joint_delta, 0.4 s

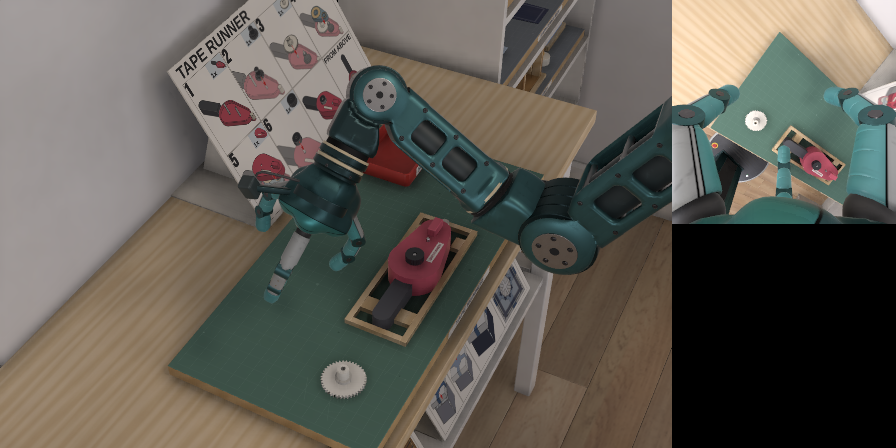R joints -21 25 100 45 -102 97, 508 253 220, 32 19 -93, 43 -90 -4, 107, tips 0 -65 153, 52 30 153, -52 30 153. Torso joints 766. Camera -172 821 1098, 53 -50 -68, -71 -70 -3

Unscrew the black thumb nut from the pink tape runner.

R548366623512652463469t500513500i484491500m516491500
